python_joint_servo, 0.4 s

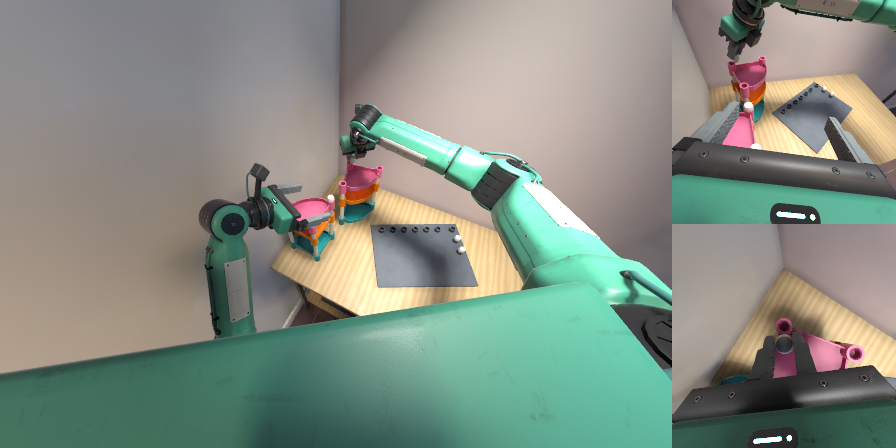R joints 67 28 -72 76 -129 71 40, 781 -171 1105, 44 4 -90, 11 -99 1, 23. L joints 8 -5 -14 131 38 -87 151, 493 0 1215, 46 -77 -44, -86 -51 0, 110. Torso joints 872. Base. Camera 127 -11 1650, 55 -8 -83, -15 -99 0
right.servo_j([1.163, 0.491, -1.249, 1.319, -2.249, 1.238, 0.698])
right.gripper.move(0.023)
left.servo_j([0.133, -0.082, -0.244, 2.287, 0.659, -1.510, 2.633])
left.gripper.move(0.110)
torso.move(0.872)
base.move(0.000, 0.000, 0.000)

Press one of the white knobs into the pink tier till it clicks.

right.servo_j([1.162, 0.485, -1.249, 1.313, -2.252, 1.233, 0.696])
right.gripper.move(0.000)
left.servo_j([0.133, -0.082, -0.244, 2.287, 0.660, -1.510, 2.632])
base.move(0.000, 0.000, 0.001)
